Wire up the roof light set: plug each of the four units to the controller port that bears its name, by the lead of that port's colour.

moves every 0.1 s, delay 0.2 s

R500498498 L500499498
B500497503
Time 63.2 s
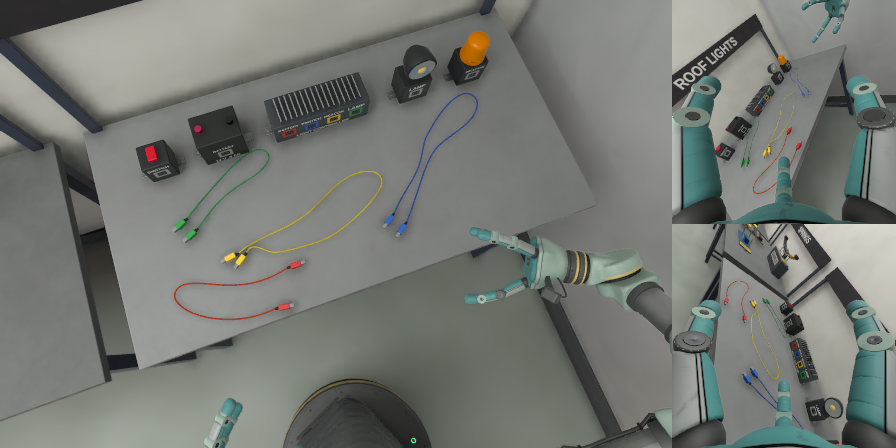C576 R571706285403518517511470595142t500418647i571541647m429541647e632650221 L472695216554520582584501445142t500582647i571459647m429459647e397725131

B500490512
B500480524
B501470535
B502461545
B502454554
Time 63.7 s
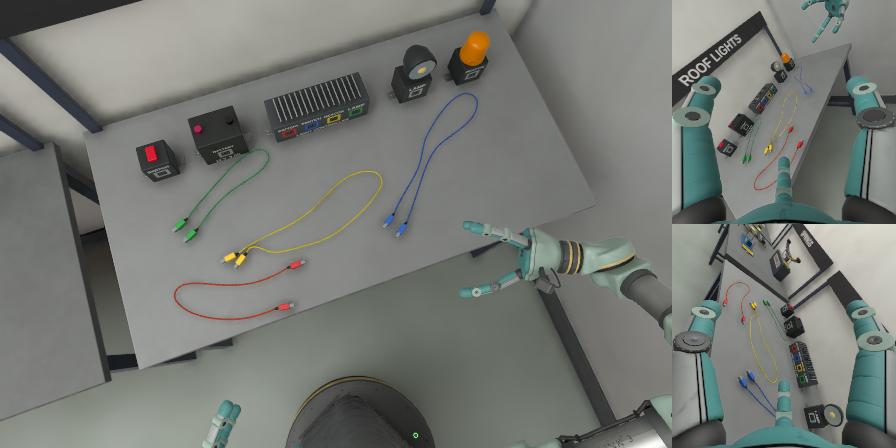C576 R566706291402519511505470595142t500418647i571541647m429541647e632649233 L472695216548519585587501451142t500582647i571459647m429459647e403725128

B503448562
B503443567
B504440570
B504440572
B504441571
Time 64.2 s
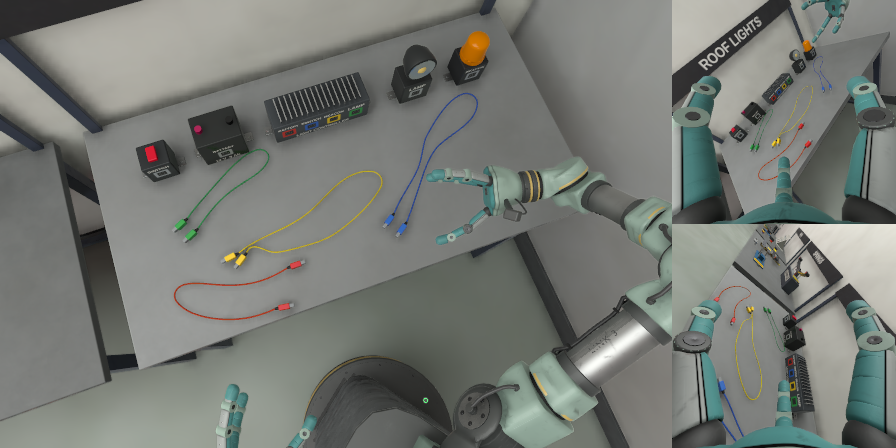C576 R550706319402518489483470594142t500418647i571541647m429541647e626650276 L475695224528520594596501472142t500582647i571459647m429459647e428725122

B504443568
B503447563
R500498497 B503452556
B502459548
B501468538
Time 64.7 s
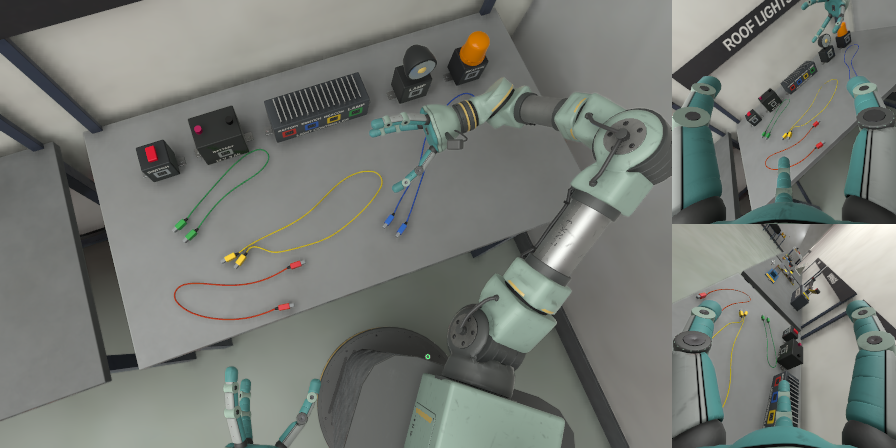C576 R525707342408518465461471587142t500418647i571541647m429541647e610649318 L476695232504520598600501496142t500582647i571459647m429459647e454725120

B500478527
B500488515
hold
hold
hold
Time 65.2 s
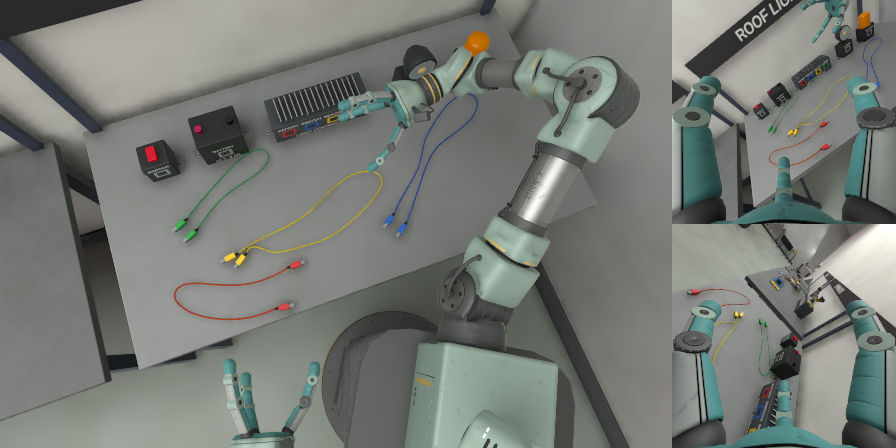C576 R515707349412518457454470583142t500418647i571541647m429541647e602649332 L475695234495520598600501505142t500582647i571459647m429459647e464725121

hold
hold
hold
hold
hold
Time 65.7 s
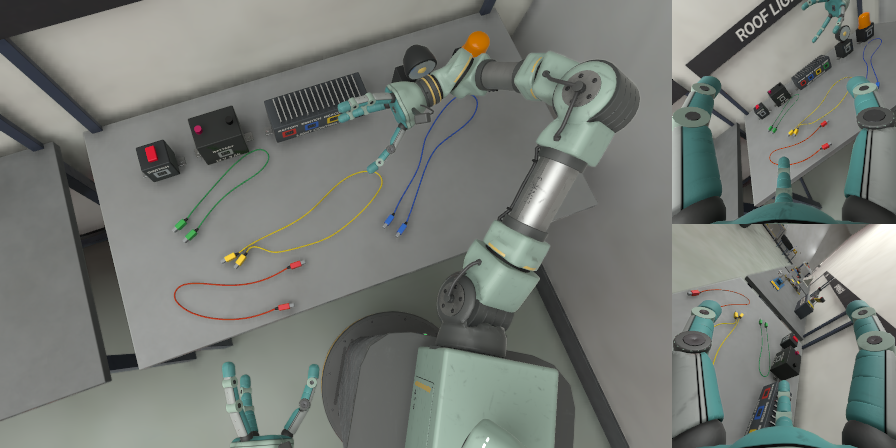C576 R515707349411518457454471584142t500418647i571541647m429541647e602650332 L475695234495520598600501504142t500582647i571459647m429459647e464725122

hold
R501498498t500499499i498499500m502499500
Rt500513504i485491505m515491505
Rt500524507i484491505m516491505 L501499500
Rt500524506i483490504m517490504
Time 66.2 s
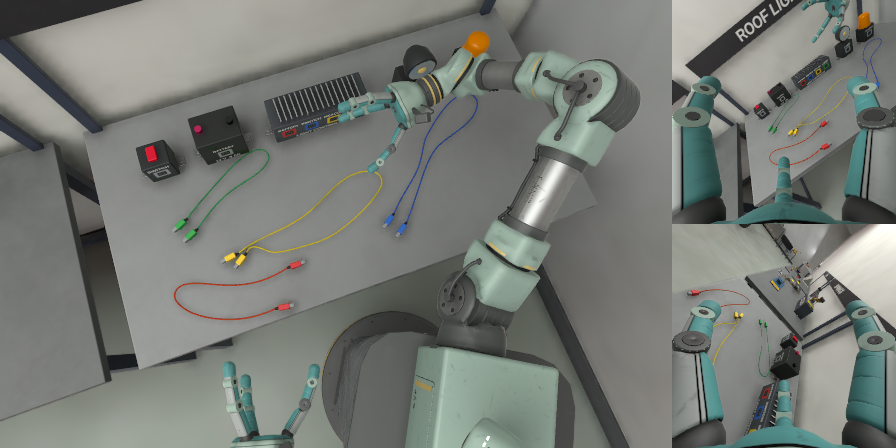C576 R515706348411518457454470584140t500421647i567539648m433539648e602650332 L475695234496520598600501504142t500582647i571459647m429459647e464725122

Rt500518503i483490502m517490502
Rt500511501i483490502m517490502
Rt500509500i483490500m517490500
Rt500507499i483491499m517491499
Rt500508499i484491498m516491498
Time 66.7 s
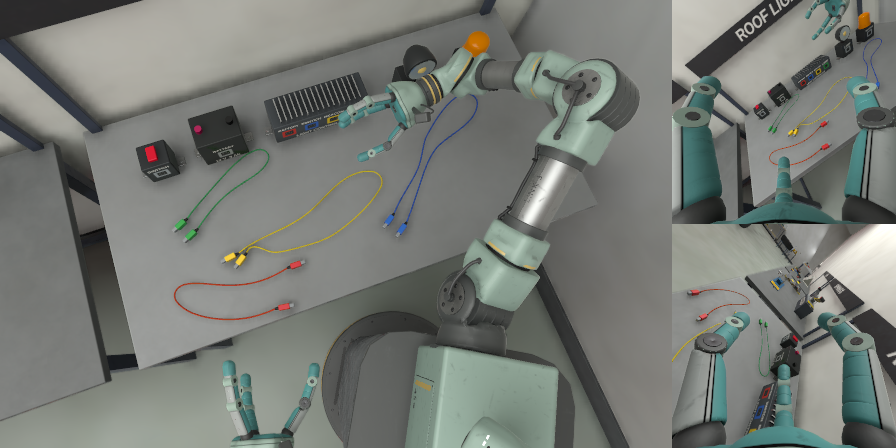C576 R515707348411518457454470584080t500449654i540523653m460523653e602650332 L475695234496520598600501504142t500582647i571459647m429459647e464725122

Rt500509498i484491497m516491497
Rt500509497i486491497m514491497
Rt500508496i487492496m513492496
Rt500508496i489494497m511494497
Rt500507497
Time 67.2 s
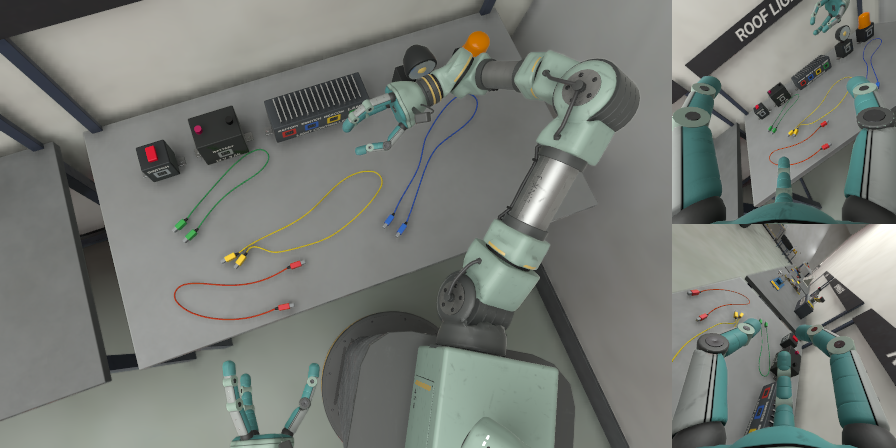C576 R515707348411518457454470584035t500463650i517510649m483510649e602650332 L475695234495520598600501504142t500582647i571459647m429459647e464725122

Rt500504498i496498499m504498499
hold
R502497498
R502497497
hold
hold
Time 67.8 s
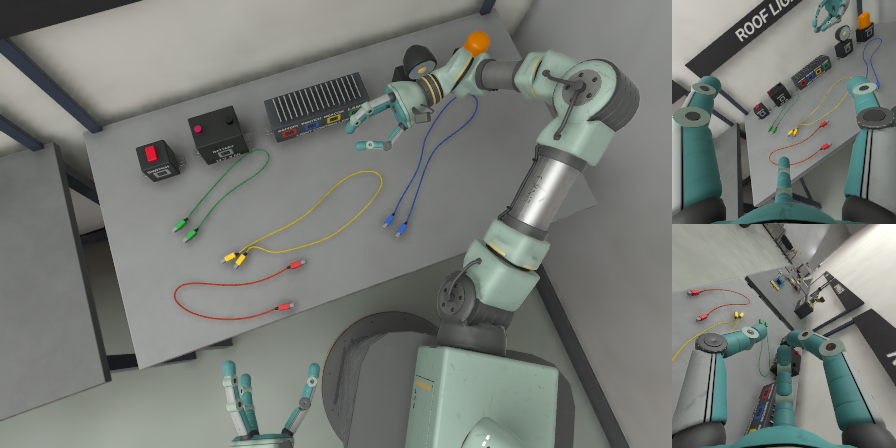C576 R515706348411518457454470584020t500470647i510506647m490506647e602649332 L475695234496520598600501504142t500582647i571459647m429459647e464725122

hold
R498500500505500500500
R494502501510500500500
R488504501516501500500
R484506500519502500500
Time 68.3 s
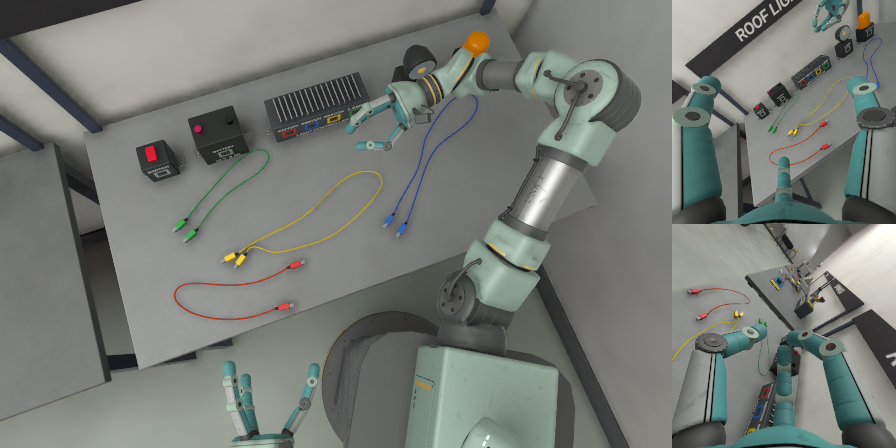C576 R515707348411520458454467582020t500470647i510506647m490506647e602649332 L475695234495520598600501504142t500582647i571459647m429459647e464725122

R479508499522502500500
R475511498523502500500
R469514497523503499500
R463518495523504499500
R456522492522505498500
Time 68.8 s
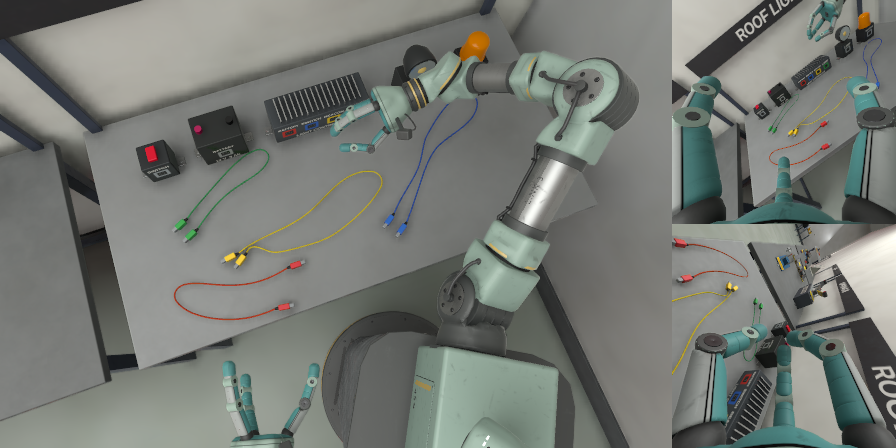C576 R505712349411532469456443569020t500470647i510506647m490506647e600648332 L475695234495520598600501504142t500582647i571459647m429459647e464725122

R451525489521505498500
R447528486518506497500
R445529484516506497500
R445530483512506496500
R445530482509506496500
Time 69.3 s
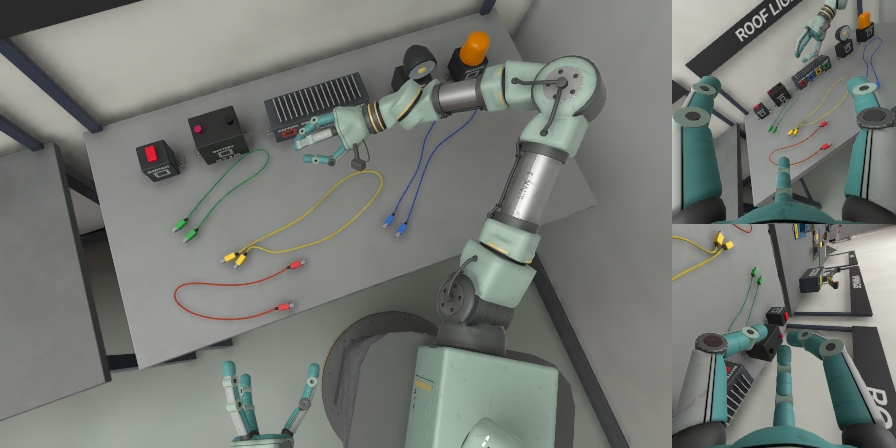C576 R483723346410542486458427553020t500470647i510506647m490506647e595660341 L475695234495520598600501505142t500582647i571459647m429459647e464725122

R445530482506506495500
R445530481504506495500
R446532482501506494500
R448533482499506493500
R449534481496506492500
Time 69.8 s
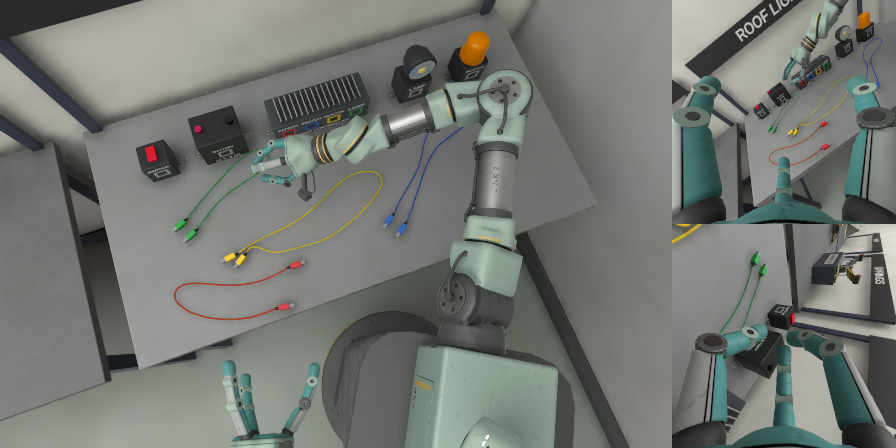C576 R459737339413549497457425551020t500470647i510506647m490506647e578690351 L475695234495520598600501504142t500582647i571459647m429459647e464725122

R449534480493506492500e439578489
R449535479490505491500e437567483
R450535479487505490500
R453534479485504489500
R458533480483504488500
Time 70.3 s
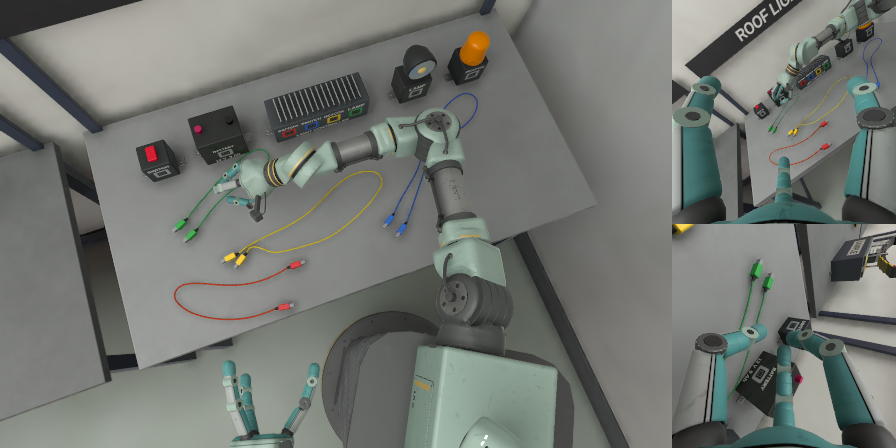C576 R437753332419559497452438562020t500470647i510506647m490506647e554721348 L475695234495520598600501504142t500582647i571459647m429459647e463725122

R465530483481503488500
R471527487481503489500
R479521490483502491500
R486515492487501493500
R493507495
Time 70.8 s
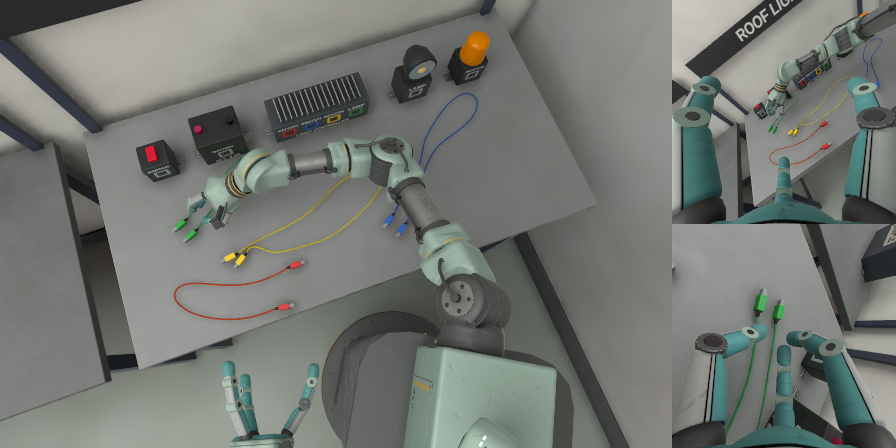C576 R422767325430569483447465578020t500470647i510506647m490506647e534730340 L475695234495520598600501504142t500582647i571459647m429459647e463725122

R497502497497500498500
R500499499
hold
hold
hold
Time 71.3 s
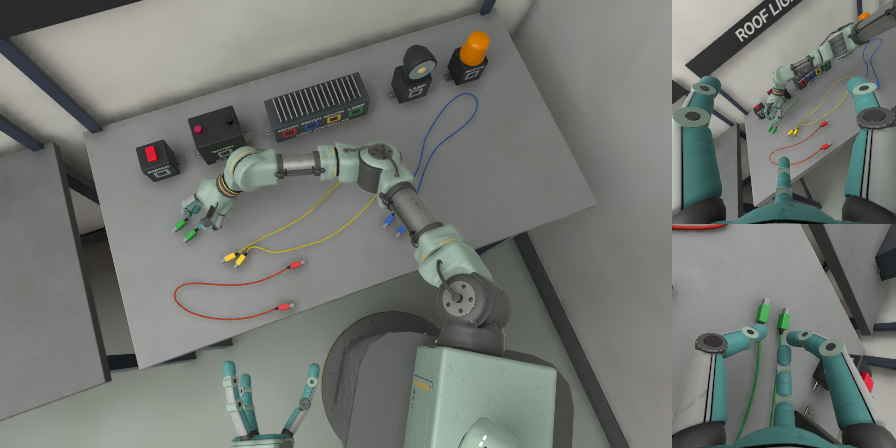C576 R420769324432570478446473580020t500470647i510506647m490506647e531730338 L475695234496520598600501504142t500582647i571459647m429459647e463725122

hold
R496503493500501500500
R491508487
R487515482
R487519483
R490520486500501500500
R495518491
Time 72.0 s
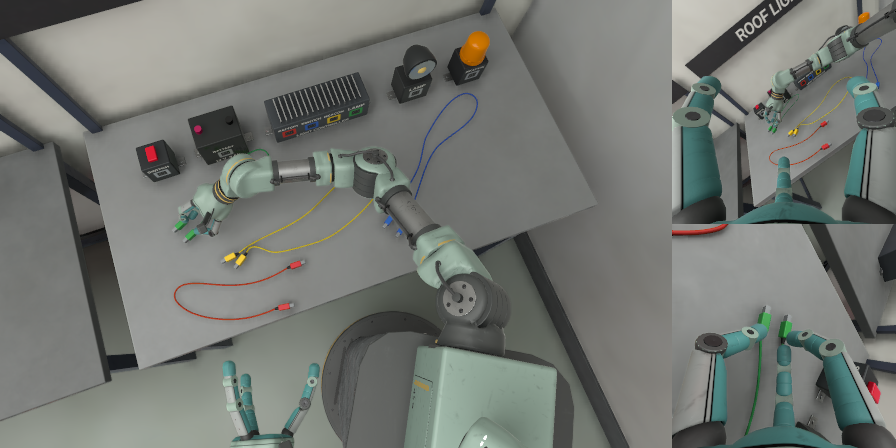C576 R416773320432570479447473580020t500470647i510506647m490506647e527733335 L475695234495520598600501504142t500582647i571459647m429459647e463725122

R498514495
R501512497
R501507498
hold
hold
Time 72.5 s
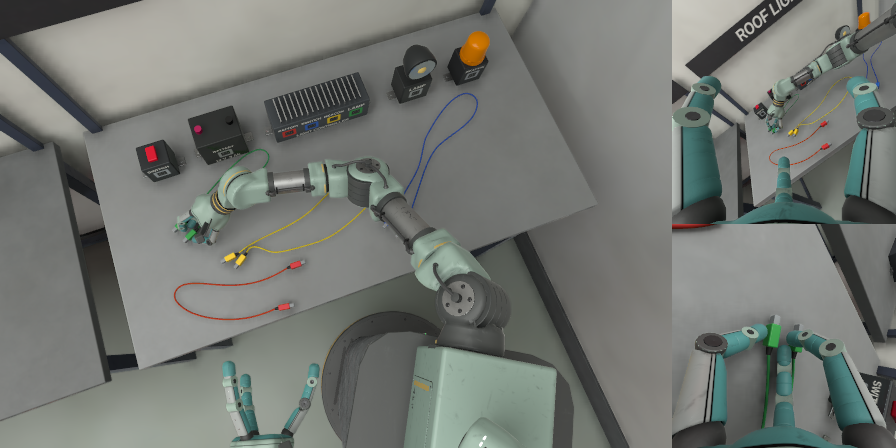C576 R414780317432570479447473581020t500470646i510506647m490506647e525737332 L475695234496520598600501504142t500582647i571459647m429459647e463725122

R501500500t500504500i496497500m504497500
Ri495497500m505497500
Rt500504501i495497500m505497500
Rt500504500i496498499m504498499
Rt500505500
Rt500509497i487493492m513493492
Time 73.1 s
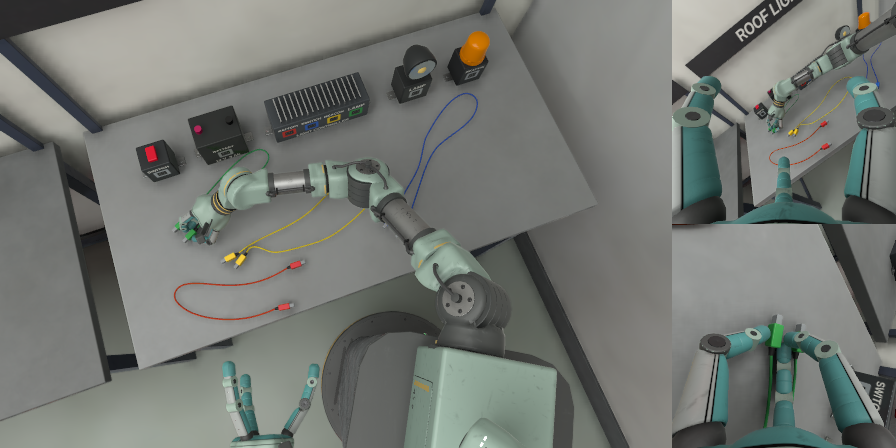C576 R414781317432570479447473581012t500474647i507504648m493504648e525737332 L475695234496520598600501504142t500582647i571459647m429459647e463725122

R501497500t500516493i478488484m522487484
R501492499t500517491i477487481m524486481
R501483499i477487482m523487482
R501475499t500517492i477487483m524487482
R501472499
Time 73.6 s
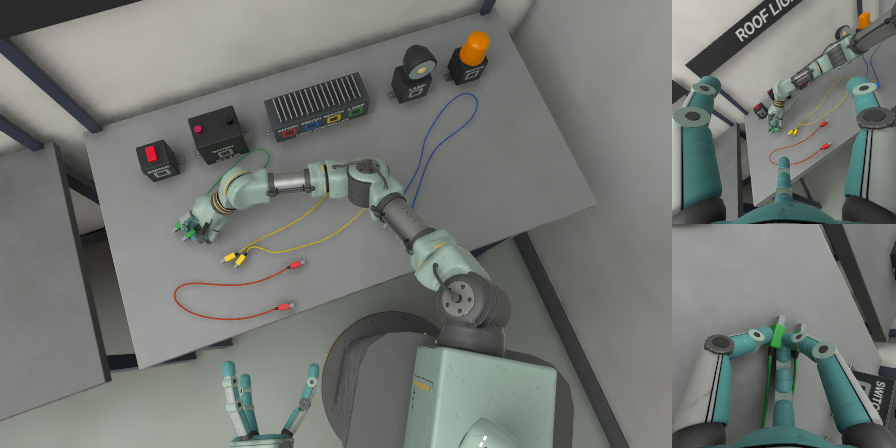C576 R414780318432571479447473581007t500477646i505502646m494502646e525736332 L475695234496520598600501504142t500582647i571459647m429459647e463725122

R501476499
R501484498
R501491499
hold
hold
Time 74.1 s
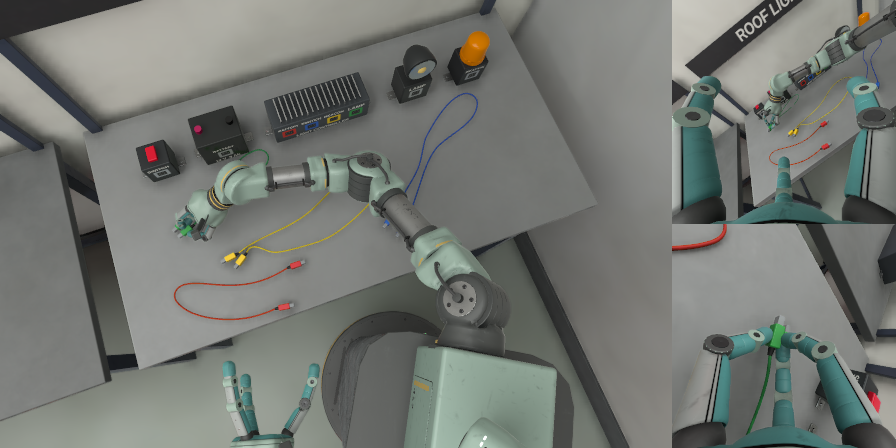C576 R414771318432571479447473581007t500477646i505502646m495502646e525733334 L475695234496520598600501504142t500582647i571459647m429459647e463725122

hold
R504494501496502501500
R509490503491504503500
R515486506486507504500
R520483507482509505500
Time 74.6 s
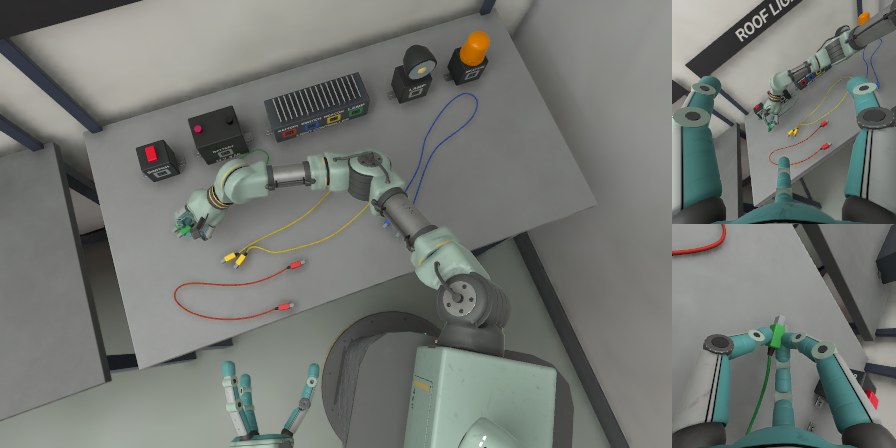C576 R415770318431569478449476583007t500477646i505502646m495502646e527733335 L475695234496520598600501504142t500582647i571459647m429459647e463725122

R524481510480510505500
R527480511479511505500
R531481512479511505500
R534482512479511505500
R538484514478511504500
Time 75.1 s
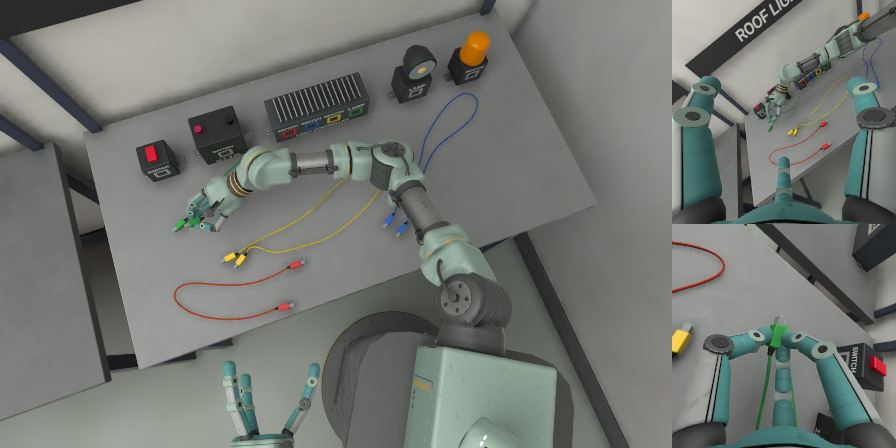C576 R425762322423556471463498593007t500477646i505502646m495502646e541732341 L475695234496520598600501504142t500582647i571459647m429459647e463725122

R541485515478511504500
R545486517479511504500
R546487517480511504500
R544489517482510503500
R539491515484509502500t500520490i474486479m526486479
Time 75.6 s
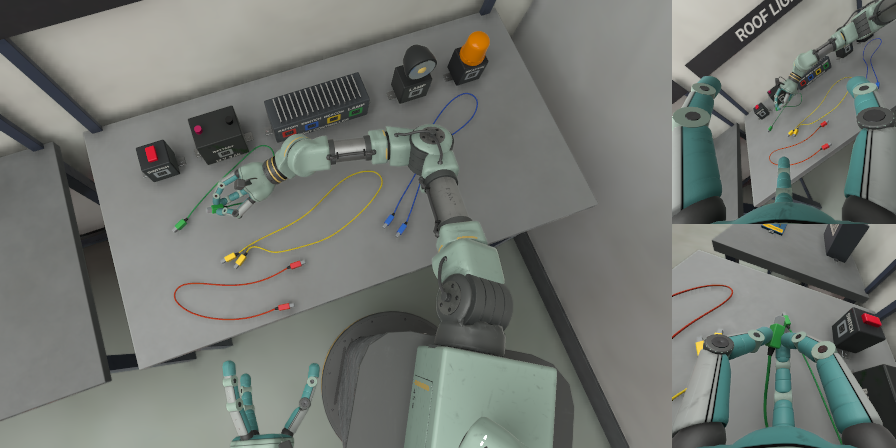C576 R442756329414541469479526594007t500477646i505502646m495502646e563725347 L475695234496520598600501504142t500582647i571459647m429459647e463725122

R536493513486508502500t500524488i470484474m530484474
R535494512487508501500
R536496513488507501500t500519491i476487481m525487481
R537495513488507501500e538514488
R542496515487508501500i474486479m526486479e544522482
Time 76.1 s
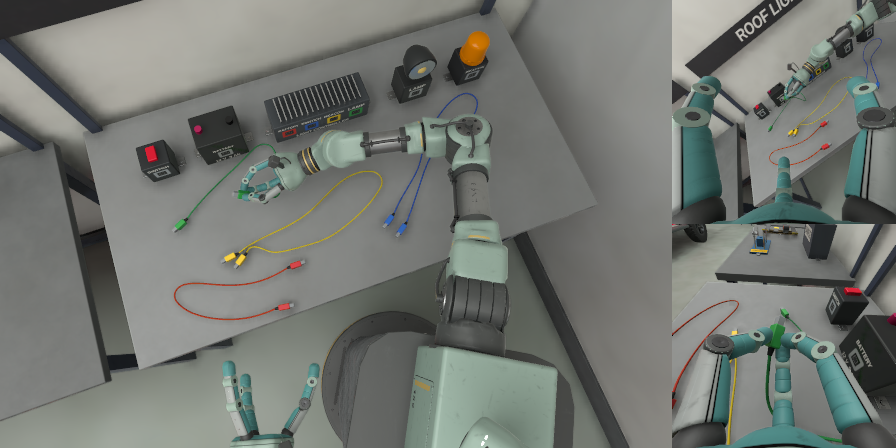C576 R457753335410533472489545589007t500477646i505501646m495501646e580719348 L475695234496520598600501504142t500582647i571459647m429459647e464725122

R551495520484510502500t500522489i472485476m529485476e552525475
R560496525482512502500t500525488i469484473m531484473e557524470
R565496527482513502500e558522465
R566497527482513501500e553525460
R566498527483512501500e546529456
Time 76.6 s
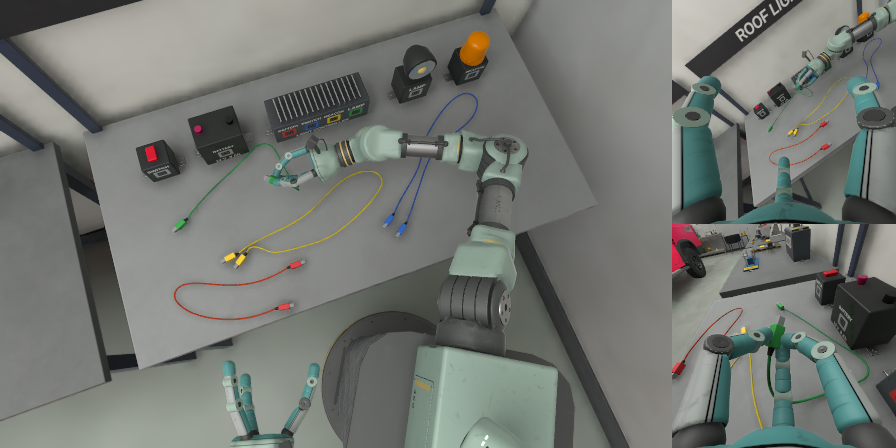C576 R479752344405525479500564576006t500477646i505502646m495501646e602729337 L475695234496520598600501504142t500582647i571459647m429459647e464725122

R565500527483512501500t500524487e540530454
R565502527484512501500e532530454
R564504527484512501500e526526457
R564506527484512500500e521524459
R563507527485513500500e515523463
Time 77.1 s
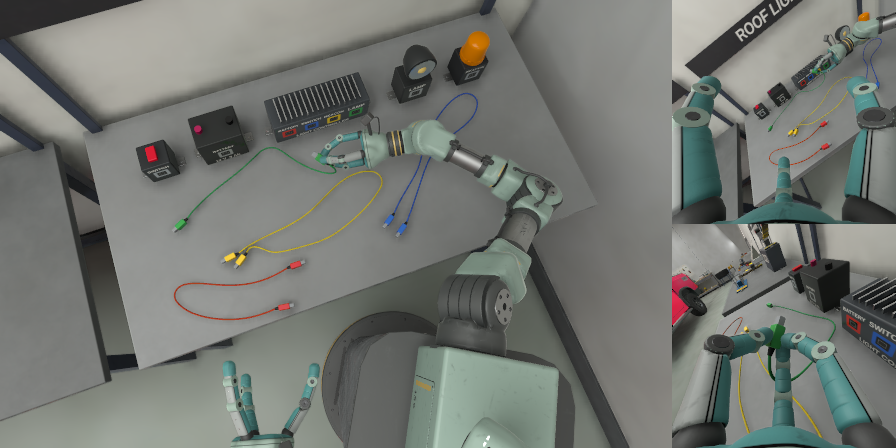C576 R507753356402520491511581557006t500478646i504502646m495502646e619741317 L475695234496520598600501504142t500582647i571459647m429459647e464725122

R563509527485513500500e511519467
R563510528486513500500t500519491i474486480m526486480e508515472
R562512529486513500500t500517492i477488482m524488482e505513477
R561514529487514500500e505509483
R560516529487514500500e502509486
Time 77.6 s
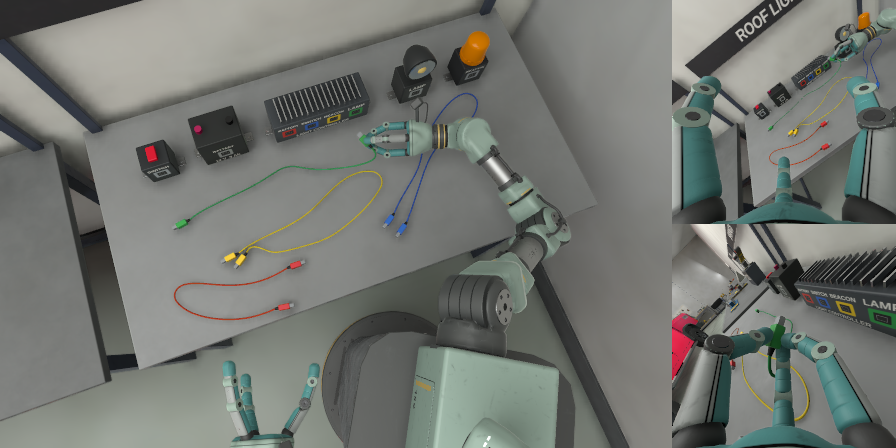C576 R534757369402519506520592535007t500477646i505502647m494502647e624748303 L475695234496520598600501504142t500582647i571459647m429459647e464725122

R559518530487515500500e502505490
R557521531487516500500e501502495
R554526532487517500500
R551530532488519501500
R543532530490518501500t500519491i474486479m527486479
